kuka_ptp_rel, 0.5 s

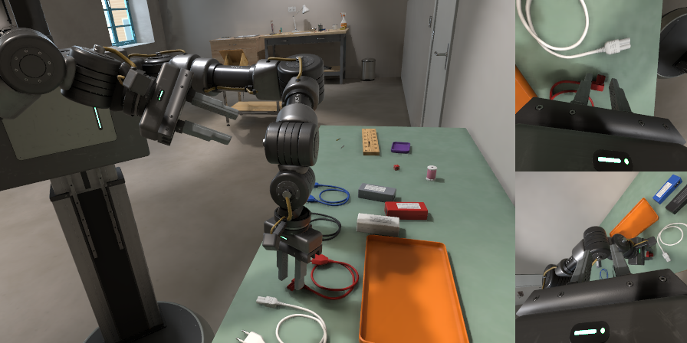R joints 85 -7 -57 89 -60 -29 -31, 529 251 1191, 36 82 -44, 44 -57 -70, 34. L joints 90 44 -105 90 -70 2 -115, 549 342 851, 3 -9 -100, -95 -32 0, 32. Torso joints 724. Camera 1034 64 1355, -82 38 -42, 45 89 -8

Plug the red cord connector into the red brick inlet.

R: PTP_REL {A1 -0.03, A2 0.03, A3 0.01, A4 -0.03, A5 0.03, A6 0.04, A7 -0.06}
L: PTP_REL {A1 -1.56, A2 -0.52, A3 -0.28, A4 -1.11, A5 1.34, A6 -0.74, A7 -0.63}
